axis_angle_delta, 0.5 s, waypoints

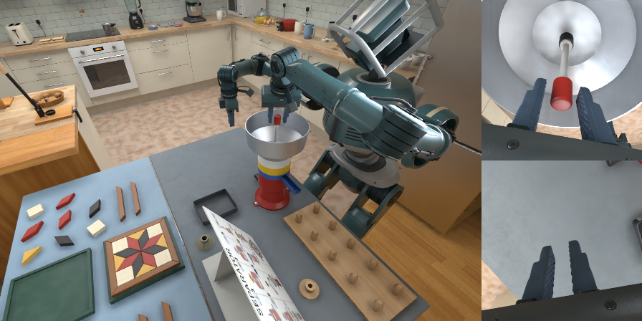R 371 -360 243, 0 0 -100, 26 97 0, 18. L 331 -87 380, -15 -28 -95, 87 -50 1, 36. Base. Camera 751 469 779, -35 -69 -64, -88 47 -4

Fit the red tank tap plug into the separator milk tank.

right position: 0.0 0.0 0.0
left position: -0.1 2.9 5.5; rotation: 0.86 -0.51 0.00 2.2; gripper: 7.6
base: 0.0 0.0 0.0
